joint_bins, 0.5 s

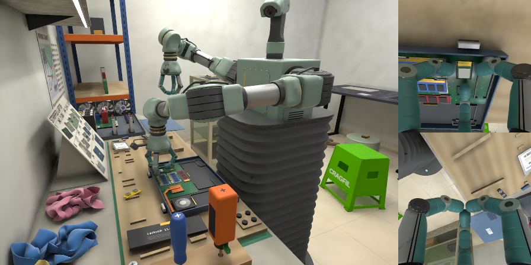R joints 129 62 -104 127 -103 118 -96, 349 -290 276, 0 0 -100, 50 -86 0, 5, tips 0 -10 133, 9 5 133, -9 6 133. L joints 89 4 -105 85 -117 89 -2, 480 -53 32, 1 0 -100, 54 -84 1, 34, tips 0 25 133, 22 -13 133, -21 -12 133. Torso joints 331. Base. Camera 657 737 467, -37 -87 -33, -92 40 0

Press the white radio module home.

128 128 128 128 128 128 128 9 128 128 128 128 128 128 128 128 128 129 128 128 128 129 128 128 33 128 120 128 121 132 128 134 132 128 128 128 128 128
